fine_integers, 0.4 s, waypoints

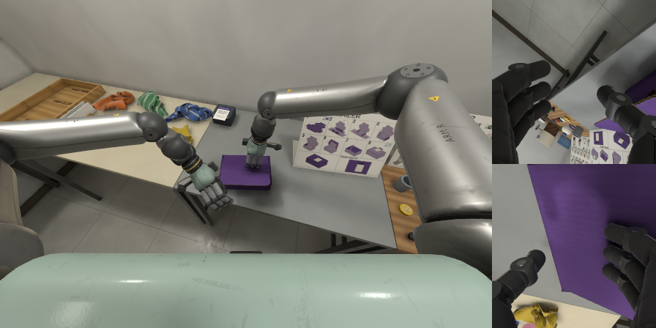R 568 -26 957, 18 12 -98, -98 6 -17, 59, tips 0 -39 145, 23 38 147, 0 38 147, -23 37 147. L 352 80 1011, -33 -53 -78, 88 13 -46, 47, tips 0 33 145, 23 -31 147, 0 -31 147, -23 -31 147. Base. Head 0 56. Camera 127 2 1552, 56 0 -83, 0 -100 0
56792,-2594,95662,-20184,21196,-459,5875,0,-3881,14468,2303,3792,14692,0,3764,14687,-2303,3741,14682,35244,7981,101142,17580,23118,-10184,4672,0,3308,14513,2303,-3143,14677,0,-3134,14691,-2303,-3141,14654,0,0,0,28,9756

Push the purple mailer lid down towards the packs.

56749,-2624,95636,-20161,21186,-456,5911,0,-3879,14469,2303,4385,14733,0,3743,14688,-2303,3778,14686,36880,2813,102137,23143,21699,-9257,4584,0,3295,14506,2303,-3140,14670,0,-3132,14684,-2303,-3150,14648,-11,-2,4,24,9755
